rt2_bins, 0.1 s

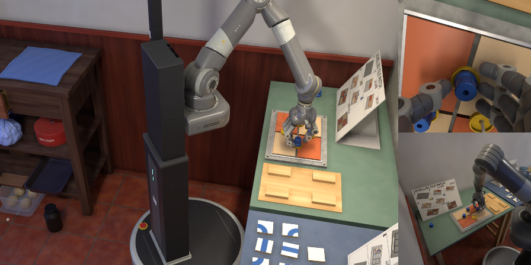R 450 -173 60, 0 0 -100, -92 40 0, 36, tips 0 -31 176, 30 28 178, 0 29 178, -30 28 178. Base. Camera -595 -1476 1390, 31 71 -63, 92 -40 1

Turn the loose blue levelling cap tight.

0 128 128 129 128 130 168 193 128 128 128 128 128 128 128 128 128 128 128 128 128 128 128
